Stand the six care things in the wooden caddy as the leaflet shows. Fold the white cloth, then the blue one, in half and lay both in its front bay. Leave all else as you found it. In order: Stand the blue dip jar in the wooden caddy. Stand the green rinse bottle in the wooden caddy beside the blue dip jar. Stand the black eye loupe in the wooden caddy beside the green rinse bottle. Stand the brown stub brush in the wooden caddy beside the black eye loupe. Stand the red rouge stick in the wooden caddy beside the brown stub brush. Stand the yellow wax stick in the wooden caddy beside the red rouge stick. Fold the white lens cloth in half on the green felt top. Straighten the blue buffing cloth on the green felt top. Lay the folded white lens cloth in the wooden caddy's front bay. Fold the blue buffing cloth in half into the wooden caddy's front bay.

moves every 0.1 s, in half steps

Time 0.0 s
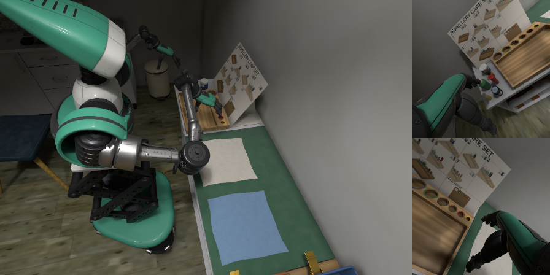C550 R509677439500600501598499520096t515488623i521606624m504606625r487607622l472604602e494649350 L456677530500600500402500480096t515512623i521394624m504394625r487393622l472396602e366671498

hold
B497502500
B489506500
B477512500
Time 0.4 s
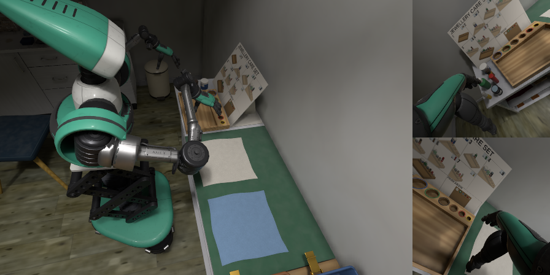C550 R507678440500600501598500520096t515488623i521606624m504606625r487607622l472604602e493649350 L454677531499600500402499480096t515512623i521394624m504394625r487393622l472396602e364671498

B467517500
B460522500
B456524500
B456523500
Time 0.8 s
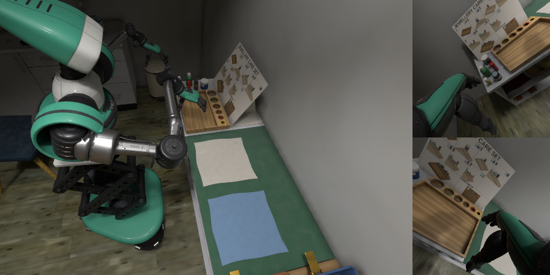C550 R488677445501600500598499520096t515488623i521606624m504606625r487607622l472604602e476649355 L435677536500600500402500480096t515512623i521394624m504394625r487393622l472396602e348671503

B460521500
B468517500
B477512500
B489506501
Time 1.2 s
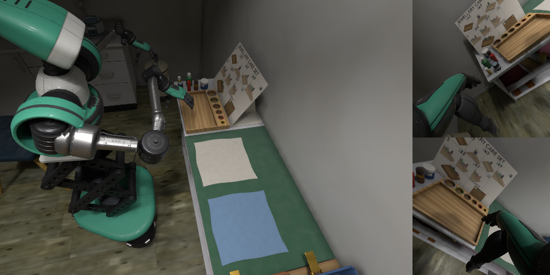C550 R475677449501600500598499520096t515488623i521606624m504606625r487607622l472604602e462649359 L422677540500600500402500480096t515512623i521394624m504394625r487393622l472396602e333671507

hold
hold
hold
hold
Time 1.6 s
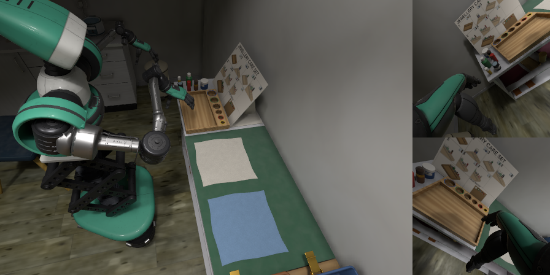C550 R476678449500600501598500520096t515488623i521606624m504606625r487607622l472604602e461649360 L422677540500600500402500480096t515512623i521394624m504394625r487393622l472396602e333671508

hold
hold
hold
hold
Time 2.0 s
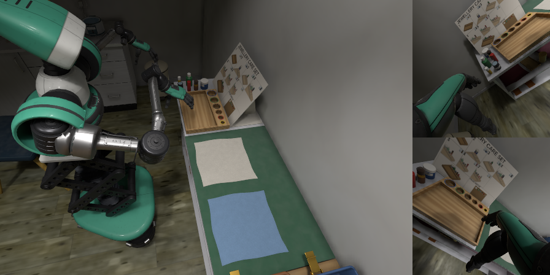C550 R475677449500600501598499520096t515488623i521606624m504606625r487607622l472604602e461649360 L422677540500600500402500480096t515512623i521394624m504394625r487393622l472396602e332671508

hold
R494504501502500504500
R489510505505500511500
R485516507509500519500e499506492
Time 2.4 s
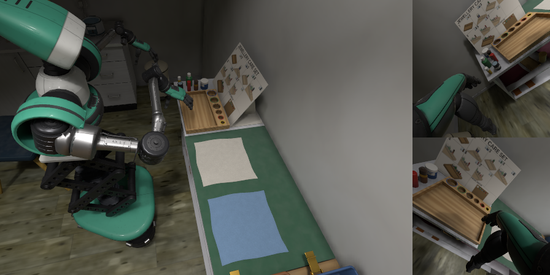C550 R474679450496600502598504520096t515488623i521606624m504606625r487607622l472604602e461649360 L422677540500600500402500480096t515512623i521394624m504394625r487393622l472396602e332671508

R481522509511500525500e498506489
R477524511515502530500e498510486
R468526514518504537500e494516484
R463524518523504543500e494520481
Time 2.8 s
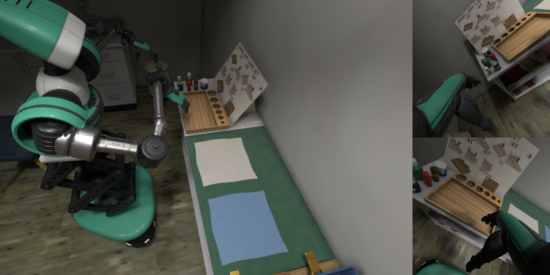C550 R468684453473596513595524520096t515488623i521606624m504606625r487607622l472604602e460651357 L422677540500600500402500480096t515512623i521394624m504394625r487393622l472396602e332671508

R456520520526506550500e492520477
R455514522529512555500e491524474
R454504523532516562500e488524472
R455492525536520570500e488528469
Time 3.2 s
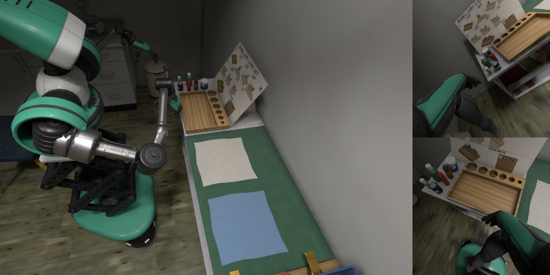C550 R457685458441573534581555521096t515488623i521606624m504606625r487607622l472604602e459656353 L422677540500600500402500480096t515512623i521394624m504394625r487393622l472396602e332671508

R460476525537526576500e484526467
R471464526539532580500e483528466
R488448523540536585500e481528464
R510436520541542591500e478530462
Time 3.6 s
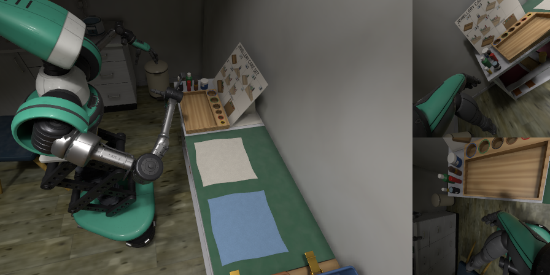C550 R452675464425521563545585526096t515488623i521606624m504606625r487607622l472604602e455661346 L422677540500600500402500480096t515512623i521394624m504394625r487393622l472396602e332671508

R537426514542548596500e476530461
R564420504542554599500e475528460
R593420490542558603500e473528459
R618420476541560608500e472524463
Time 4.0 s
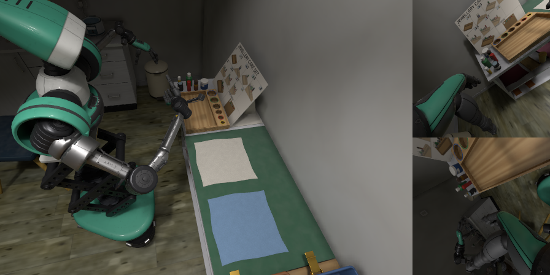C550 R467657465462458582495590544096t515488623i521606624m504606625r487607622l472604602e451667339 L422677540500600500402500480096t515512623i521394624m504394625r487393622l472396602e333671508

R640426460540560612500e473522466
R657434442542560616500e473520469
R670446425546560619500e474520471
R676462405549560624500e476516475
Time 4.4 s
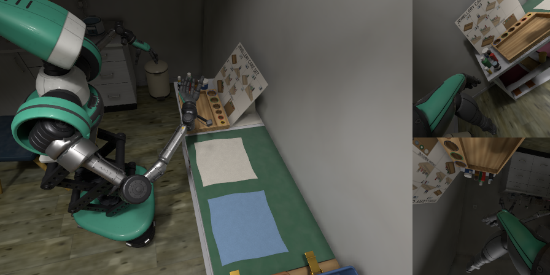C550 R502643453540436565460551576096t515488623i521606624m504606625r487607622l472604602e446670332 L422677540500600500402500480096t515512623i521394624m504394625r487393622l472396602e332671508

R676482388551560628500
R667502376552558626500
R648522372553556619500
R625540370551554610500
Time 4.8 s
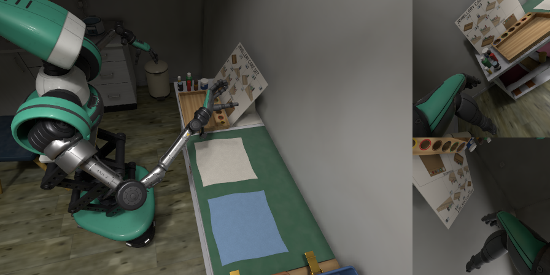C550 R536647427596483521477489597096t515488623i521606624m504606625r487607622l472604602e443671328 L422677540500600500402500480096t515512623i521394624m504394625r487393622l472396602e332671507

R600552370549554604500 L500498500
R578560374546552597500
R554562379544550590500
R533562388541550583500
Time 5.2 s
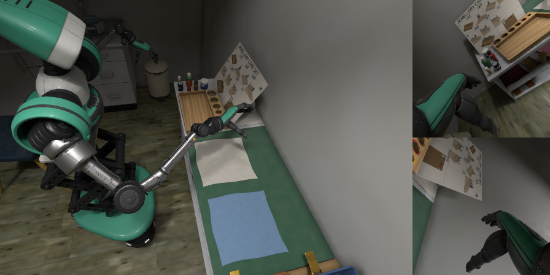C550 R551662401589545492528460587096t515488623i521606624m504606625r487607622l472604602e443670326 L422676540500600500402500480096t515512623i521394624m504394625r487393622l472396602e333671508

R514560397539548577500
R498558410535546572500
R485550421534542566500e503492492
R476542434530538561500e504488491
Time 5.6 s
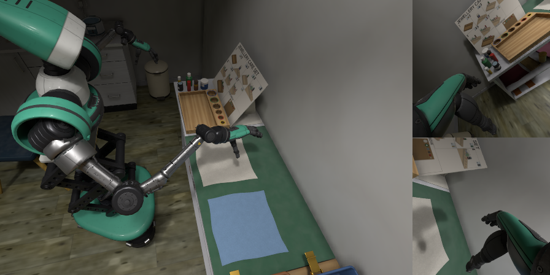C550 R548675384553584486570466563096t515488623i521606624m504606625r487607622l472604602e443669325 L422677540500600500402500480096t515512623i521394624m504394625r487393622l472396602e333671508

R470534442526534556500e504490491
R467526454523530551500e503492495
R466522461520528544500
R468514470518524537500
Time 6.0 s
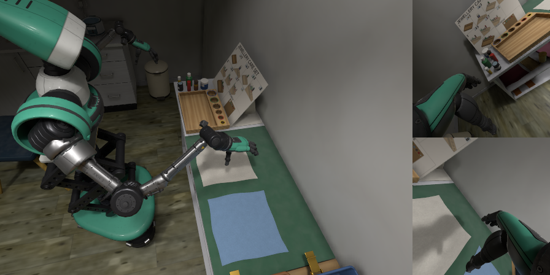C550 R541681375520598493589485542096t515488623i521606624m504606625r487607622l472604602e443668324 L422676540500600500402500480096t515512623i521394624m504394625r487393622l472396602e333671508

R470512476514520532500
R474508481510516527500
R480506486508512520500
R487502491505508513500
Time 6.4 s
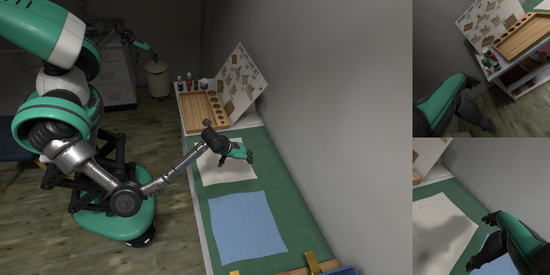C550 R535683371503600500595498532096t515488623i521606624m504606625r487607622l472604602e443667323 L422676540500600500402500480096t515512623i521394624m504394625r487393622l472396602e333671508

R492500494501504508500
hold
hold
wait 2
Ri499500500m500491500r500498500
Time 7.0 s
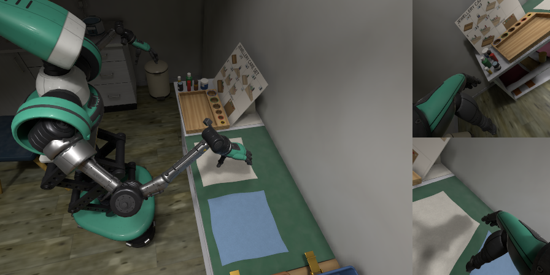C550 R534683371500600500595500531096t515488623i521606624m504606625r487607622l472604602e444667323 L422676540500600500402500480096t515512623i521394624m504394625r487393622l472396602e333671508

Ri497500500m500470494r500475500l501490505
Ri495500500m501447474r501445484l504460505
Ri495500500m502448453r502440459l507437484
Rm502468456r502460446l506447458
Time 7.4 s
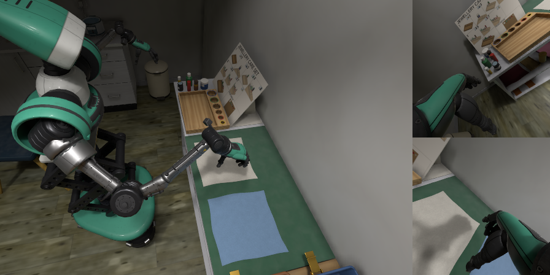C550 R534683371500600500595500531076t515488623i517605624m505554601r488554607l476565607e444667323 L422676540500600500402500480096t515512623i521394624m504394625r487393622l472396602e333671508

Rl503474457
Rm501499492l501496471
Rm500500498
Rr500500498
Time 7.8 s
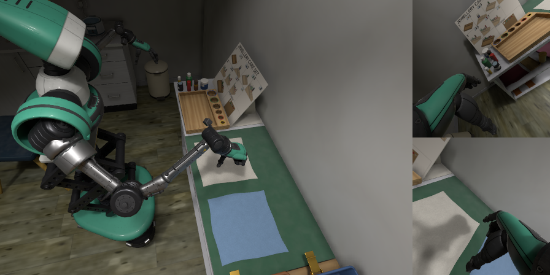C550 R534683371500600500595500531072t515488623i515605624m506544575r490540567l479539562e444667323 L422676540500600500402500480096t515512623i521394624m504394625r487393622l472396602e333671508

hold
Rl500501499
Li501500500m501500500r500516501l500505502
Li502500500r500543492l502529507
Lm502500500r502563465l506558492
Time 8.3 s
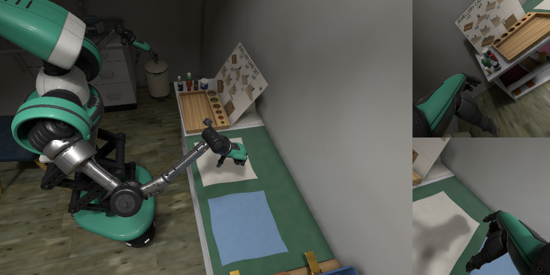C550 R534683371500600500595500531072t515488623i515605624m506544575r490540566l478539560e444667323 L422676540500600500402500480096t515512623i522395624m505394625r487411622l472404606e333671508

Li502500500r503550448l507559464
Lr503524456l505535455
Ll501509468
Ll500499486
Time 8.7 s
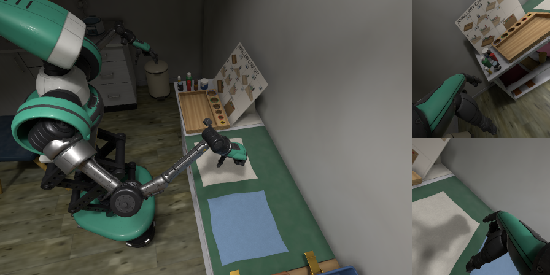C550 R534683371500600500595500531072t515488623i515605624m506544575r490540566l478539560e444667323 L422676540500600500402500480096t515512623i524395624m506394625r490460570l478461566e333671508

Lr500499496l501500494
hold
Ll500500498
L506500499498502499500
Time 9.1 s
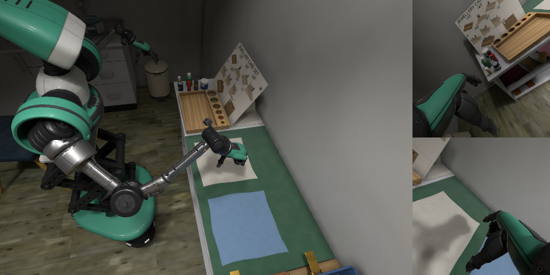C550 R534683371500600500595500531072t515488623i515605624m506544575r490540566l478539560e444667323 L422676540500600500402500480096t515512623i524395624m506394625r490460566l479461560e333671508

L516502494497504498500
L531506490495506497500e523510509
L545508488492510494500e536516511
L560508484490514493500e547516517
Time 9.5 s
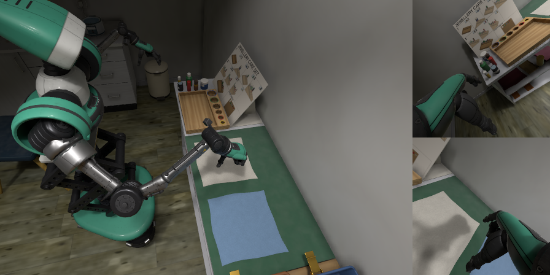C550 R534683371500600500595500531072t515488623i515605624m506544575r490540566l478539560e444667323 L428678538502600497401502484096t515512623i524395624m506394625r490460566l479461560e337673509

L572504478489516492500e555512520
L584504472490518490500e563510523
L592502468490522490500e571508524
L596498465491524491500e576502527
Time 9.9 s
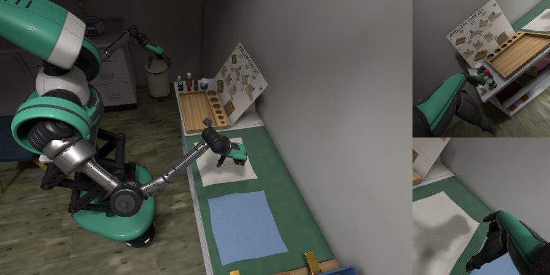C550 R534683371500600500595500531072t515488623i515605624m506544575r490540566l478539560e444667323 L444679533506599489400506496096t515512623i524395624m506394625r490460566l479461560e349674514

L599494465493524493500e581494528
R500500500 L599492465496522495500e582488527
L596488465498522496500e580480525
L589486468501520498500
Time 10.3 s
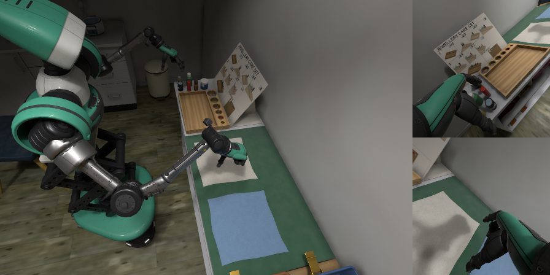C550 R534683371500600500595500531072t515488623i515605624m506544575r490540566l478539560e444667323 L464678526506599484401508512096t515512623i524395624m506394625r490460566l479461560e366672520

L581484477504518498500
L574484486508514499500e563460523
L564484497510510500500e555454522
L554484507510506503500e546452521
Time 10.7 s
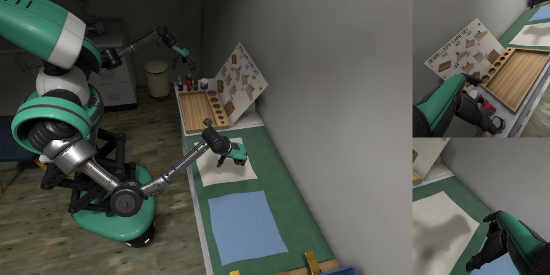C550 R534683371500600500595500531072t515488623i515605624m506544575r490540566l478539560e444667323 L478675524504599488403506523096t515512623i524395624m506394625r490460566l479461560e379663525

L547484514510504503500e539454518
L538484520510502503500e530456517
L529486525510500503500e522460513
L520488527509498501500e515466510
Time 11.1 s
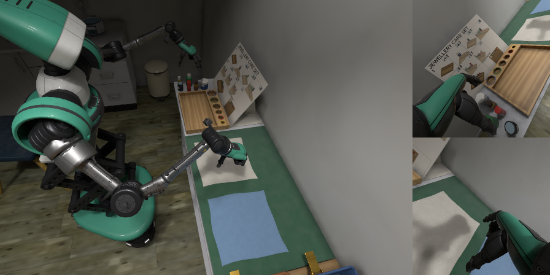C550 R534683371500600500595500531072t515488623i515605624m506544575r490540566l478539560e444667323 L486672528501600495403502525096t515512623i524395624m506394625r490460566l479461560e386655528

L514488525507498500500e510472507
L509490521507498500500e505478506
L507494515e504484505
hold
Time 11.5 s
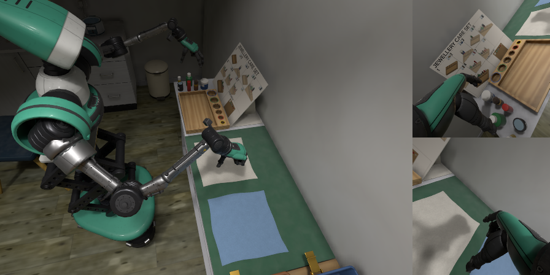C550 R534683371500600500595500531072t515488623i515605624m506544575r490540566l478539560e444667323 L488671533500600500403500524096t515512623i524395624m506394625r490460566l479461560e388650530

hold
hold
L499498502
hold
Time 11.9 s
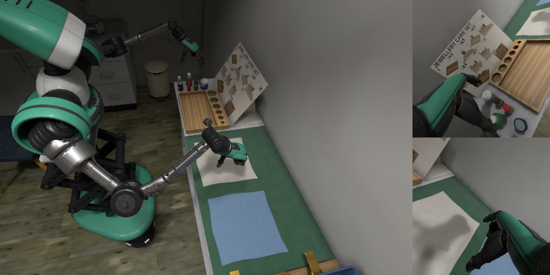C550 R534683371500600500595500531072t515488623i515605624m506544575r490540566l478539560e444667323 L488670533500600500403500524096t515512623i524395624m506394625r490460566l479461560e388650530

hold
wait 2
L520512502t500497501i500506501m500503500
L543526509t500492501i500511501m500508500
L568544512t500488501i500514501m500512500
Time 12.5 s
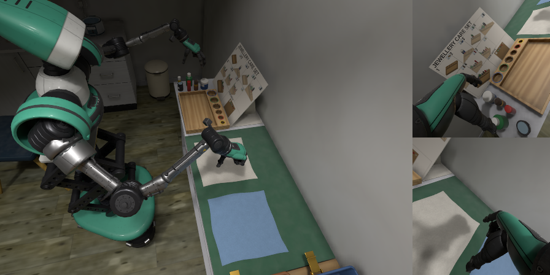C550 R534683371500600500595500531072t515488623i515605624m506544575r490540566l478539560e444667323 L492673534500600499403500524095t515509624i524401625m506397625r490460566l479461560e392651528

L581556514t500488501i500512500m500512500
L575574512t500488500i500504500m500512500
L559582510t500495500i500504500m500505500
L533576506t500496500i500503500m500505500
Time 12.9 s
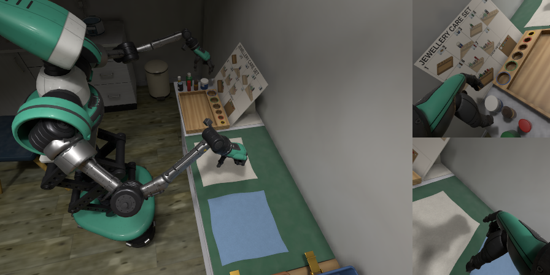C550 R535683371500600500595500531072t515488623i515605624m506544575r490540566l478539560e444667323 L506687536499600499403499524069t515495625i524411626m506411625r490460566l479461560e405653521

L515558503t500497500i500502500m500502500
L503534502t500485500i499506500m500507499r500500498l500500498
Lt500499500i500501500m500501500r499500500l501500500
Lt500489499i500507499m500507499r500500498l500500499
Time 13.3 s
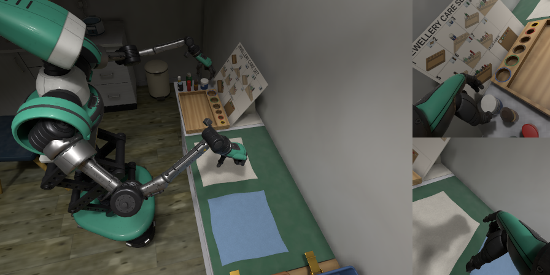C550 R534683371500600500595500531072t515488623i515605624m506544575r490540566l478539560e444667323 L508695537500600500403500524055t515486625i523416626m506416625r490460565l479461559e407655519

Lt500506500i500498500m500498501r500500501l500500501
Li500498500
Lt500507500
Lm500499500
